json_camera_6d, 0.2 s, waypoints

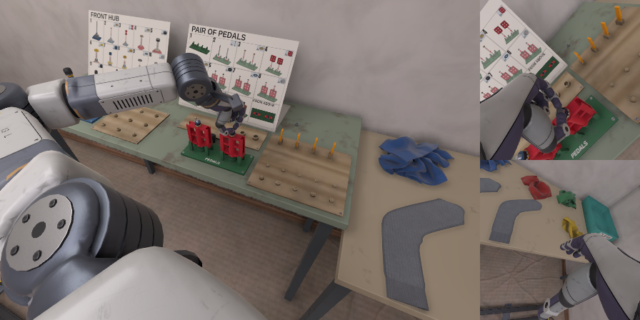R 574 303 95, 0 70 72, 74 -49 47, 96, tips 15 -12 123, 21 106 124, 4 106 125, -13 107 122, -28 104 102. L -23 -80 665, -1 70 72, -62 55 -55, 1, tips 19 -36 106, 18 -59 108, 6 -44 64, -10 -41 57, -21 -41 52. Base. Head 47 46. Camera 534, 0 -70 -72
{"right": {"position": [0.574, 0.303, 0.095], "rotation": [-0.677, -0.529, 0.513, 0.736, -0.485, 0.471], "gripper": 0.096, "thumb": [0.015, -0.012, 0.123], "index": [0.021, 0.106, 0.124], "middle": [0.004, 0.106, 0.125], "ring": [-0.013, 0.107, 0.122], "little": [-0.028, 0.104, 0.102]}, "left": {"position": [-0.023, -0.080, 0.665], "rotation": [0.781, 0.452, -0.431, -0.625, 0.554, -0.550], "gripper": 0.001, "thumb": [0.019, -0.036, 0.106], "index": [0.018, -0.059, 0.108], "middle": [0.006, -0.044, 0.064], "ring": [-0.010, -0.041, 0.057], "little": [-0.021, -0.041, 0.052]}, "base": [0.000, 0.000, 0.000], "head": [0.828, 0.800]}

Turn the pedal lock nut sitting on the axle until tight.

{"right": {"position": [0.575, 0.303, 0.097], "rotation": [-0.677, -0.528, 0.513, 0.736, -0.485, 0.472], "gripper": 0.096, "thumb": [0.015, -0.012, 0.123], "index": [0.021, 0.106, 0.124], "middle": [0.004, 0.106, 0.125], "ring": [-0.013, 0.107, 0.122], "little": [-0.028, 0.104, 0.102]}, "left": {"position": [-0.021, -0.080, 0.668], "rotation": [0.490, 0.625, -0.607, -0.872, 0.350, -0.342], "gripper": 0.000, "thumb": [0.022, -0.065, 0.083], "index": [0.026, -0.029, 0.082], "middle": [0.006, -0.045, 0.063], "ring": [-0.010, -0.041, 0.057], "little": [-0.021, -0.040, 0.053]}, "base": [0.000, 0.000, 0.000], "head": [0.822, 0.800]}
